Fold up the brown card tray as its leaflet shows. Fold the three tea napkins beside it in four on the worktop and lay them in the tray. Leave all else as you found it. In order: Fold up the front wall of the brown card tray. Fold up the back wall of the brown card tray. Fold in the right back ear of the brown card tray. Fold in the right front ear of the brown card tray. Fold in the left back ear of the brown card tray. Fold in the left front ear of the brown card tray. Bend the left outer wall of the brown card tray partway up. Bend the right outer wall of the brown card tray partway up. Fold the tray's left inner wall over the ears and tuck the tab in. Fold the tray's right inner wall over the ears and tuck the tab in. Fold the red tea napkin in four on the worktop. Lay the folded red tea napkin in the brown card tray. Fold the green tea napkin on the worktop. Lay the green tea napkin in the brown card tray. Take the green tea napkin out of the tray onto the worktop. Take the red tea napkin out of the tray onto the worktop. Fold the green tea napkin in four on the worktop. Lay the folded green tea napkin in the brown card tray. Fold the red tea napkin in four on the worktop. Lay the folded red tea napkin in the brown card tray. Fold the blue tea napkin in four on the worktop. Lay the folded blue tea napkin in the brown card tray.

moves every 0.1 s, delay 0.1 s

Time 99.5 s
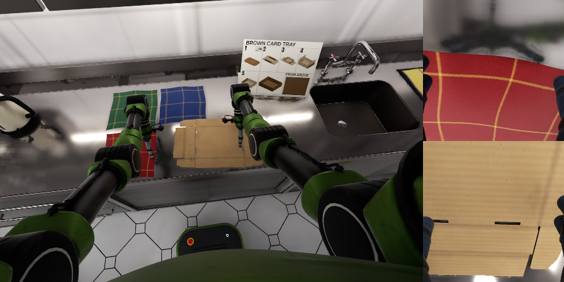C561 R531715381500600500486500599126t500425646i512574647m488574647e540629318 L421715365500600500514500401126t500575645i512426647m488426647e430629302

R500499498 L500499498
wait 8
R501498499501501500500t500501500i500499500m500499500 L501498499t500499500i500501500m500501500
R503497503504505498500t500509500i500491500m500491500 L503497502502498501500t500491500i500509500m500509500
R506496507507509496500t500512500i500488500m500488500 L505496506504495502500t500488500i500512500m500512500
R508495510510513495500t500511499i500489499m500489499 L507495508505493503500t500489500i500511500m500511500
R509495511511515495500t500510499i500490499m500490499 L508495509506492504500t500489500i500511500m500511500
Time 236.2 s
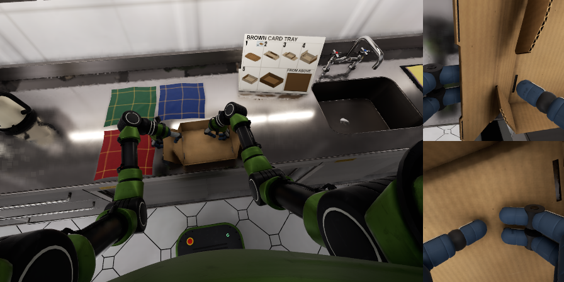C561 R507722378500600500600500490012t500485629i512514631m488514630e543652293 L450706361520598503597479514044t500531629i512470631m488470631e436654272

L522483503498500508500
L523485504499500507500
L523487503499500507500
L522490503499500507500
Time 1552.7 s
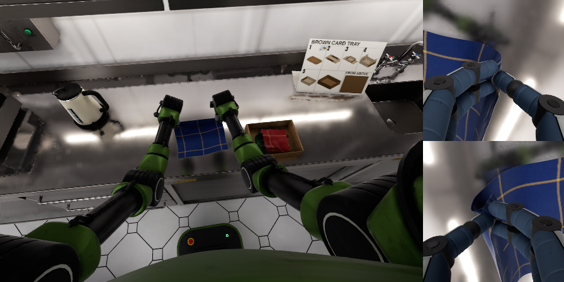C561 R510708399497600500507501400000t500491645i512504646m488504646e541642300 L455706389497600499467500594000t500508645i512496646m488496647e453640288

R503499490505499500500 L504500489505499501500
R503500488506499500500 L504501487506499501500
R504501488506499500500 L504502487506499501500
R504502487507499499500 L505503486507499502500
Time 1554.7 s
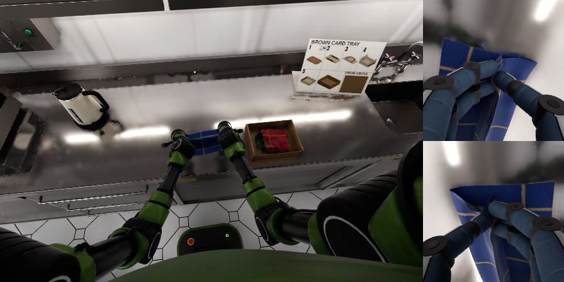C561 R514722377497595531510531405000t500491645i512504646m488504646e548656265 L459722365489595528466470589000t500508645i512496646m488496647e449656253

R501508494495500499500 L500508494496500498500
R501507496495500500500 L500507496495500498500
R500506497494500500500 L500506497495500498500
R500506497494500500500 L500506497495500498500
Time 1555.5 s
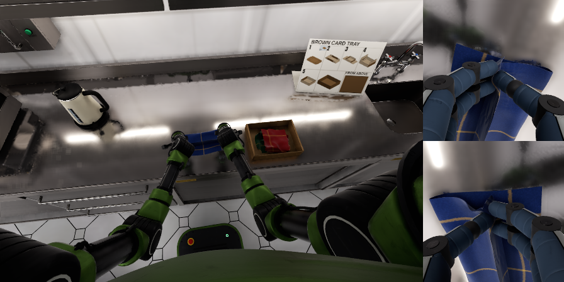C561 R515726375498598521510521403000t500491645i512504646m488504646e547656267 L460726363492598520464479591000t500508645i512496646m488496647e449655254

hold
L500499499
hold
R500499499499500500500
R500499500496500500500 L499499500497500499500
R500498500492500500500 L499498500493500497500
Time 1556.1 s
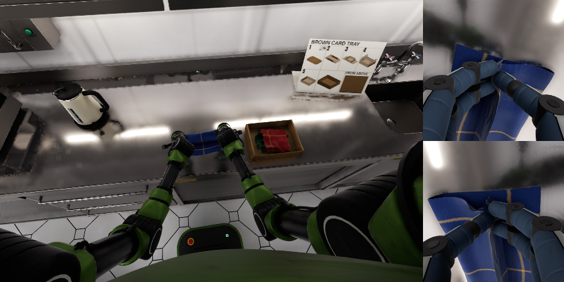C561 R514726375498598520510520403000t500491645i512504646m488504646e547656268 L460726363492598519464479591000t500508645i512496646m488496647e449655255

R500497501488500499500 L499496501488500495500
R500496502485500499500 L499495501485500494500
R500495502481499498500 L499495502483500493500
R500494502480499498500 L499494502481500493500
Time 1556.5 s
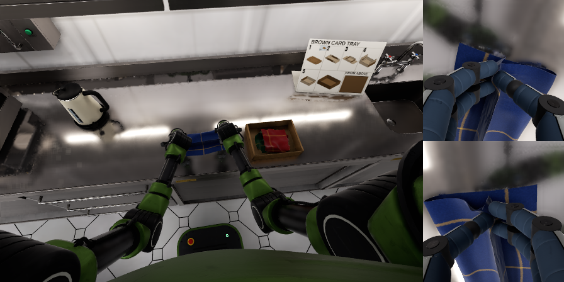C561 R515726376499600508510508401000t500491645i512504646m488504646e546655272 L459725364497600507464492593000t500508645i512496646m488496647e449654259

R500494502479499498500 L500494501481500492500
R500494501480500498500 L500494501482500493500
R500495501483500498500 L500495500484500493500
R500495501486500499500 L499496501486500495500
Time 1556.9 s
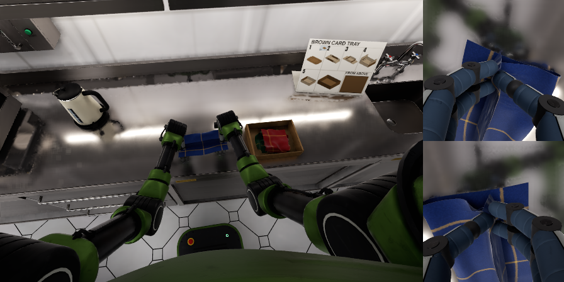C561 R517722377502599486512486402000t500491645i512504646m488504646e545649285 L462722365505599488463513592000t500508645i512496646m488496647e452649270

R500496500490500499500
L500497500495500498500
hold
hold
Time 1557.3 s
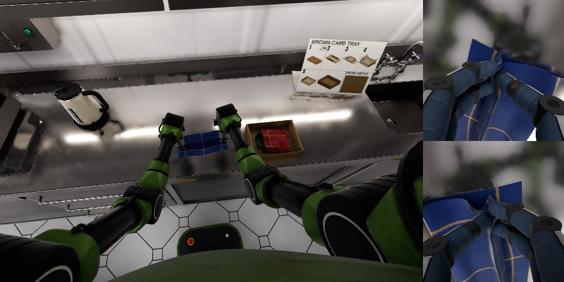C561 R517721377503597476511475404000t500491645i512504646m488504646e544646292 L462721365509597478464524590000t500508645i512496646m488496647e452646277

L500499498
hold
hold
R500499498 L500500498m500509496
R501499496t500503497i500499498m500500498 L500500496t500497498i500500499m500501498
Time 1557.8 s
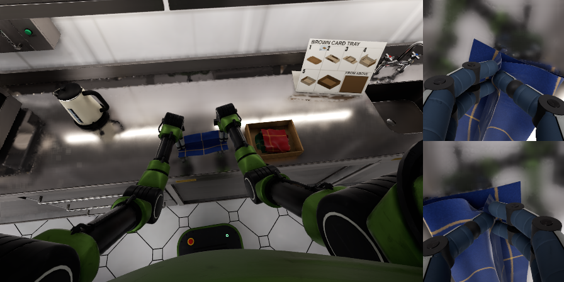C561 R517721377503597475511475404000t500491645i512504646m488504646e543646293 L462721365509597477464524590000t500508645i512496646m488496647e452646277

R501499495t500488500i500515500m500515500 L500500495t500512500i500485501m500485500
R501499494501500500500t500476501i500526501m500523501 L500499494t500524501i500477501m500478500
R500499494t500476501i500527501m500525501 L501499494t500524501i500476501m500476501
R500499494m500518500 L501499494i500483500m500482500
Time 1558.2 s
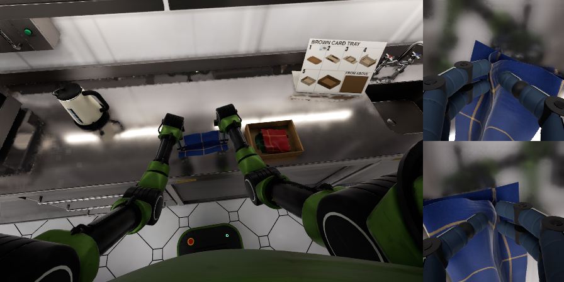C561 R517721376503597475511475404018t500481645i512516647m488515646e544646292 L462721364509597477464524590017t500519645i512484647m488485647e452646276

R500499494t500494500 L501500494
R501500494m500504500 L500500494500501500500
R501500494i500501500 L500500494501501500500
R501499494501500500500 L500499494
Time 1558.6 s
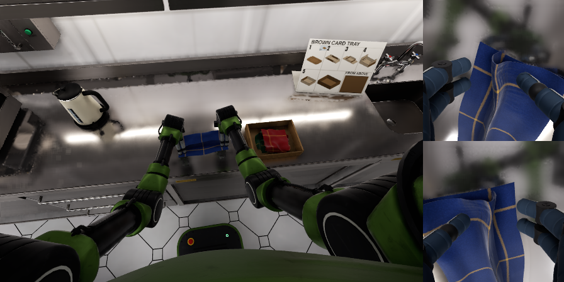C561 R517721375503597476511476404050t500466646i512533647m488533646e544647290 L462721363509597477464524590049t500534646i512468647m488468647e452647275

R501498495502500501500 L501498494502500501500
R501498494503500501500 L501498495502500501500
R501498495503500501500 L501498494503500501500
R501498494503500500500 L501498494503500501500
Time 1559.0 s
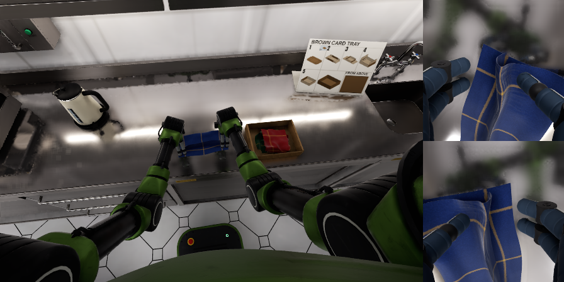C561 R517721374502597478511477403050t500466646i512533647m488533647e545648287 L462721361508597479464523591049t500534646i512467647m488467647e452648272

R500497495503500500500 L501497494503500501500
R500497495503500500500 L501497495503500501500
R501497494503500500500 L501497495503500501500
R501497495 L500497495
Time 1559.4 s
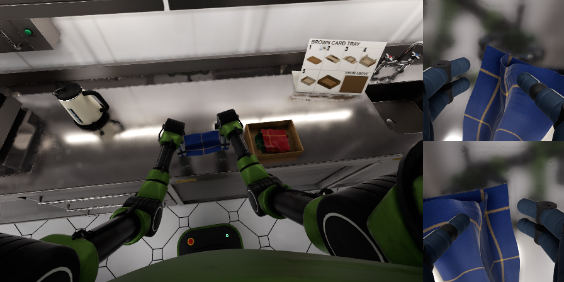C561 R515723370502598481511481403050t500466646i512533647m488533647e543652282 L460723358507598482465519591049t500534646i512467647m488467647e449652267

R500497496502500500500 L500497496502500501500
R500498497
hold
hold
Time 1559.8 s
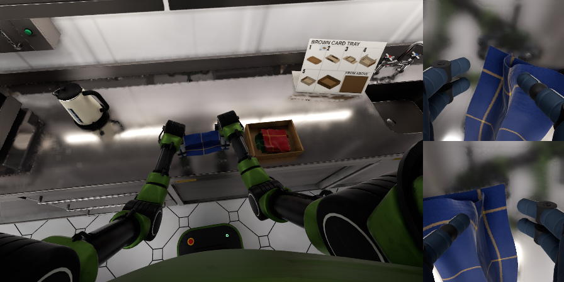C561 R516722370502599483511483402050t500466646i512533647m488533647e544653280 L460722357506599484464517592049t500534646i512467647m488467647e449652265

hold
R502499499500503502500t500504500i500496500m500496500 L498499499500497498500t500496500i500505500m500504500
R504499500499507504500t500512500i500488500m500488500 L496499498501495496500t500488500i500513500m500512500
R507498500499510506500t500512500i500488500m500488500 L494498498501492493500t500488500m500512500
R508498500499512507500t500502500i500498500m500498500 L493498498502491492500t500498499i500502499m500502499
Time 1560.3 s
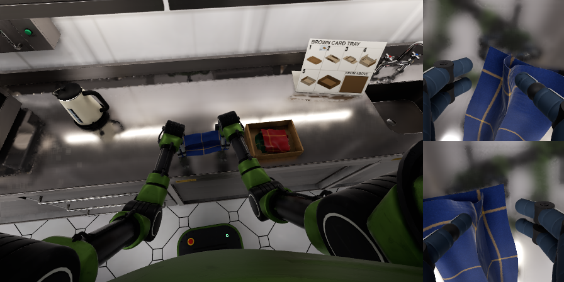C561 R518720371500599483509483402042t500470646i512529647m488529647e547650282 L462720359508598484462517591040t500529646i512472647m488471647e451650266

R508497500499514508500t500506498i500495499m500496499 L493498498502490491500t500494499i500505499m500505499
R508498500498515509500t500502500i500498500m500499500 L492498498502489491500t500498500i500502500m500501500
R508498501498517509500t500506499i500495499m500495499 L492498498502488490500t500494499i500505499m500505499
R509498501498518510500t500508497i500494498m500493498 L491499498502487490500t500492497i500507498m500506498
